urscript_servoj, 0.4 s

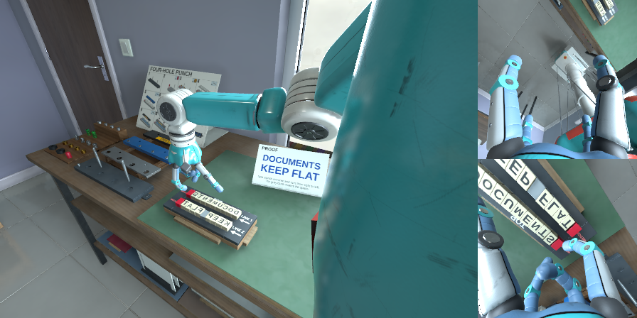R joints 26 34 -17 66 40 -86 8, 475 -421 93, 1 0 -100, 100 -1 1, 73, tips 0 -104 100, 20 0 123, 0 -17 79, -19 0 123. L joints 103 16 -68 89 -78 95 4, 348 -67 477, 0 0 -100, 0 -100 0, 126, tips 0 73 123, 73 0 123, 0 -73 123, -73 0 123. Torso joints 650. Base. Head -60 32. Camera 121 -78 466, 42 -73 -53, -87 -50 0
servoj([0.4590, 0.6017, -0.3053, 1.1595, 0.6913, -1.4929, 0.1431]) # right
rq_move(108) # right
set_thumb([0.000, -0.104, 0.100]) # right
set_index([0.020, 0.000, 0.123]) # right
set_middle([0.000, -0.017, 0.079]) # right
set_ring([-0.019, 0.000, 0.123]) # right
servoj([1.8035, 0.2868, -1.1818, 1.5454, -1.3535, 1.6529, 0.0747]) # left
rq_move(0) # left
set_thumb([0.000, 0.073, 0.123]) # left
set_index([0.073, 0.000, 0.123]) # left
set_middle([0.000, -0.073, 0.123]) # left
set_ring([-0.073, 0.000, 0.123]) # left
set_torso([0.650])
set_base([0.000, 0.000, 0.0000])
set_head([-1.0480, 0.5599])

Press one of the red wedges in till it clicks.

servoj([0.4617, 0.5888, -0.3117, 1.1188, 0.6845, -1.4603, 0.1289]) # right
set_thumb([0.000, -0.104, 0.101]) # right
set_index([0.021, 0.000, 0.124]) # right
set_middle([0.000, -0.017, 0.080]) # right
set_ring([-0.021, 0.000, 0.124]) # right
